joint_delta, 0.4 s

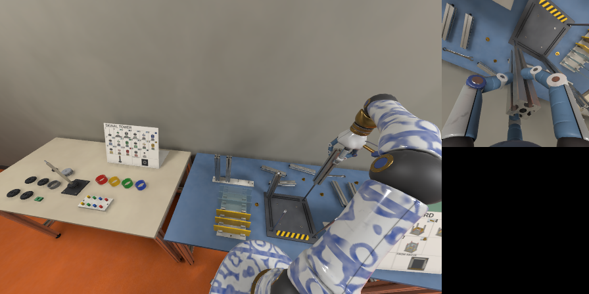R joints 43 37 25 62 -13 84 -111, 538 -261 383, 0 3 -100, 1 100 3, 18, tips 0 -11 143, 18 8 145, -18 8 145. Torso joints 583. Base. Camera 23 164 854, 73 12 -67, 16 -99 0

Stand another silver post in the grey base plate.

R510514493593497394505485t500506497i468493480m532495481 B500500500
